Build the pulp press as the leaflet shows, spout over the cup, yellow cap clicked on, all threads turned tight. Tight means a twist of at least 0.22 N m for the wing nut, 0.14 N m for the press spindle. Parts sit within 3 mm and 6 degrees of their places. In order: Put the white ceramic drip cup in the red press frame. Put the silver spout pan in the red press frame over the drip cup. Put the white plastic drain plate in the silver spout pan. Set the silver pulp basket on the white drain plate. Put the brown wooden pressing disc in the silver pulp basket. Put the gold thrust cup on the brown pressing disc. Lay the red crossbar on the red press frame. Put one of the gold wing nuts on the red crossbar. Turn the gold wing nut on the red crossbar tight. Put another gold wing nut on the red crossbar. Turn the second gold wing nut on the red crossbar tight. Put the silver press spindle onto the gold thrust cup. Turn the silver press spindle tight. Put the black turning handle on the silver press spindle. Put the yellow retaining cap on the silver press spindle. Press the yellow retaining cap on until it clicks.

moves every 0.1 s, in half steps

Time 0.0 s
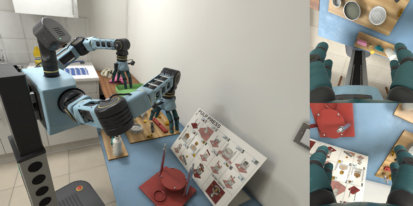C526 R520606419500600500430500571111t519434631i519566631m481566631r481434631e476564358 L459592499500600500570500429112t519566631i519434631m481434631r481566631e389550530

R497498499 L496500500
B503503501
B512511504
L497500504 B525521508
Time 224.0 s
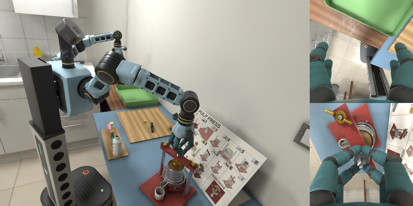C526 R537619389500600499594500534000t519494630i519507630m481507630r481493630e464543404 L432592607500600500575500434112t519566631i519434631m481434631r481566631e361558586

Rt499505498i500491496m500490495r500510495
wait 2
Rt499501499i500495497m500494497r500505497
R496496502500498500500t499494501i500504500m500503500r500496500
R496496502500496500500t499489501i500509500m500510500r500490500
R496496500500492500500t499489501i500510501m500510501r500490501
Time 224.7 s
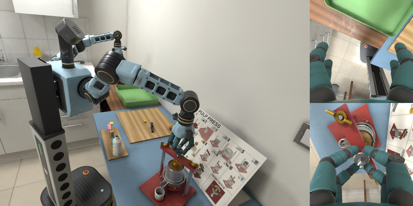C526 R537618389500600499594500535011t519486631i519513630m481513631r481487630e464543404 L432592607500600500575500434112t519566631i519434631m481434631r481566631e361558586

R498498501502478499500t500492501i500510501m500510501r500490501
R498500501502460499500t500497500i500505500m500505500r500496500
R499500498500424500500t501500500i500501500m500501500r500499500
R497500499500390500500t500501500
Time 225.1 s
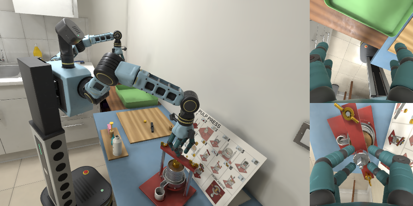C526 R537618389500600500582500557021t519481631i519519631m481519631r481481631e463544403 L432592607500600500575500434112t519566631i519434631m481434631r481566631e361558586

R497498499500366500500
R496498500500354500500e488536463
R496498500500348500500
R497498499500346500500
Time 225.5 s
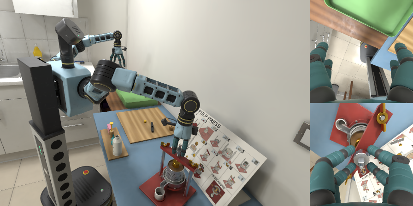C526 R537619389500600500519500598020t519482631i519518631m481518631r481482631e462549397 L432592607500600500575500434112t519566631i519434631m481434631r481566631e361558586

R498498501500346500500
R498498501500346500500
R498500501500346500500
R497498499500346500500
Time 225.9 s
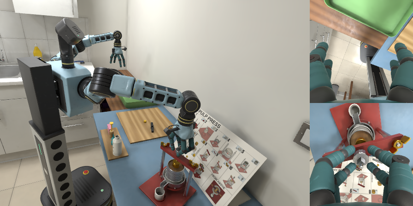C526 R537618389500600500441500581020t519482631i519518631m481518631r481482631e461554393 L432592607500600500575500434112t519566631i519434631m481434631r481566631e361558586

R497498499500346500500
R497498499500346500500
R496498500502346499500e497534481
R496500500502346499500
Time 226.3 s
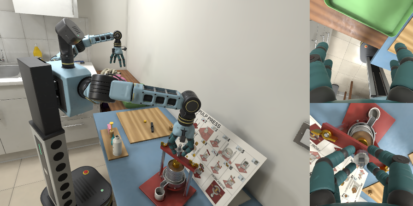C526 R537618389500600500402500522020t519482631i519518631m481518631r481482631e460558391 L432592607500600500575500434112t519566631i519434631m481434631r481566631e361558586

R496500500500346500500
R497500499499346498500
R498498501500346500500
R498498501500344500500
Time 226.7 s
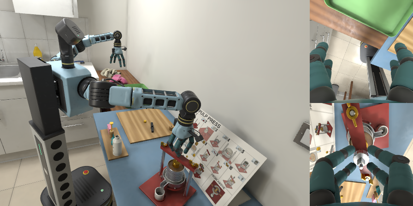C526 R537619389500600500424500435020t519482631i519518631m481518631r481482631e460563389 L432592607500600500575500434112t519566631i519434631m481434631r481566631e361559586

R498498501500344500500
R497498499500346500500e502526490
R496498500502346499500
R496498500502346499500
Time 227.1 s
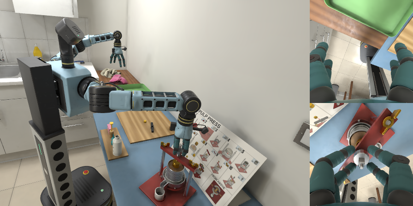C526 R537619389500600500496500400020t519482631i519518631m481518631r481482631e460566387 L432592607500600500575500434112t519566631i519434631m481434631r481566631e361558586

R497500499502346499500
R497500499500346500500
R497498499500346500500
R497498499500352500500
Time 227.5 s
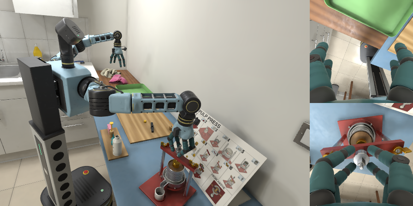C526 R537619389500600500563500422020t519482631i519518631m481518631r481482631e460569386 L432592607500600500575500434112t519566631i519434631m481434631r481566631e361558586

R497498499500390500500e503516496
hold
hold
hold
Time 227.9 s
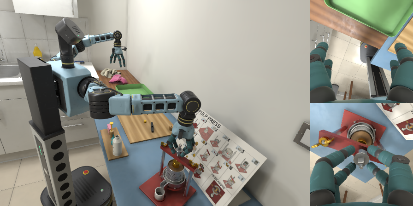C526 R537619389500600500592500460020t519482631i519518631m481518631r481482631e460571386 L432592607500600500575500434112t519566631i519434631m481434631r481566631e361558586

hold
hold
Rt500505500i500496500m500495500r500504500
hold
R496498502500502500500t500505500i500496500m500495500r500505500
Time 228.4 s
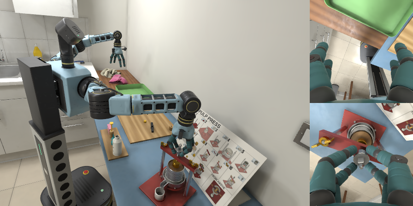C526 R537619389500600500592500460013t519486631i519515631m481514631r481485631e460571386 L432592607500600500575500434112t519566631i519434631m481434631r481566631e361558586

Rt500505500i500496500m500495500r500505500
R496498502500508500500t500505500i500496500m500495500r500504500
R497498499500516500500t500506500i500496500m500497500r500505500
R497498499500534500500t500500499i500496500m500500499r500500501
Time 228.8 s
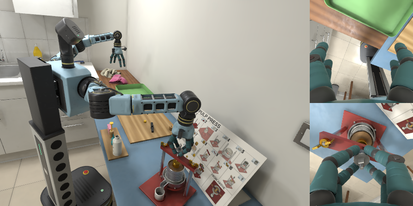C526 R537619389500600500590500456005t519491632i519512631m481512632r481489631e460571386 L432592607500600500575500434112t519566631i519434631m481434631r481566631e361558586

R497498499500556500500t500499499i500495500m500500499r500499500
R497498499500590500500i500495500
R496498500499618498500t500501500i500499500m500498500r500502499
R496498500499638498500t500505498i500494497m500492497r500509497
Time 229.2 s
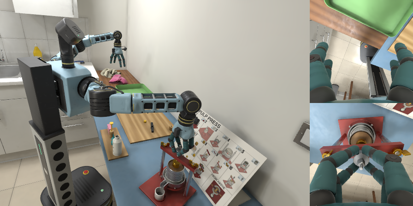C526 R537619389500600500560500420003t519489631i519509631m481513631r481488631e461569386 L432592607500600500575500434112t519566631i519434631m481434631r481566631e361558586

R496498500499646498500t500509496i500489494m500486494r500515494e499490503
R496498500500650500500t500510495i500486492m500483492r500517492
R496498500500650500500i500487493
R496496500500652500500
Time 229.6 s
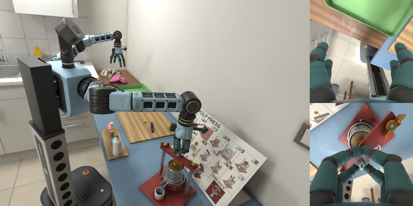C526 R537619389499600500485500401000t519494629i519506630m481509630r481492630e460567387 L432592607500600500575500434112t519566631i519434631m481434631r481566631e361558586

R496496502499652498500
R496496502499652498500
R496496502500652500500
R496496502500652500500e503480510
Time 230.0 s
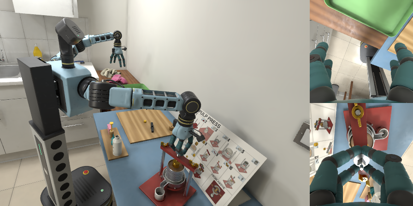C526 R537619389500600500418500443000t519494629i519506630m481509630r481492630e460563388 L432592607500600500575500434112t519566631i519434631m481434631r481566631e361558586

R496496502500652500500
R496496502500652500500
R496496502500652500500
R496496502500652500500
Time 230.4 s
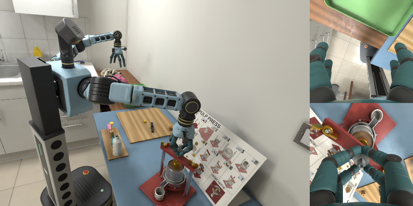C526 R537619389500600501402500520000t519494629i519506630m481509630r481492630e460560390 L432592607500600500575500434112t519566631i519434631m481434631r481566631e361558586

R498496501498652501500
R498496501498652501500e506476517
R498496501500652500500
R498496501500652500500
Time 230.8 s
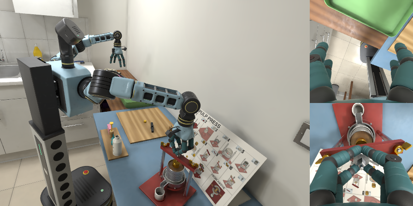C526 R537619389500600500447500585000t519494629i519506630m481508630r481492630e461555393 L432592607500600500575500434112t519566631i519434631m481434631r481566631e361559586

R498496501500652500500
R498496501500650500500
R498496501500650500500
R498496501500652500500e510470529
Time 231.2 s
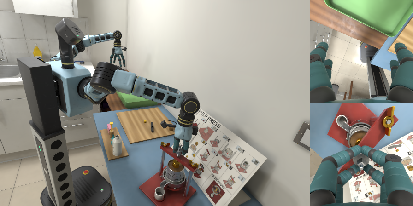C526 R537619389500600500524500597000t519494629i519506630m481508630r481492630e462550396 L432592607500600500575500434112t519566631i519434631m481434631r481566631e361559586

R498496501500652500500
R497496499500652500500
R497496499500644500500
R497496499500606500500
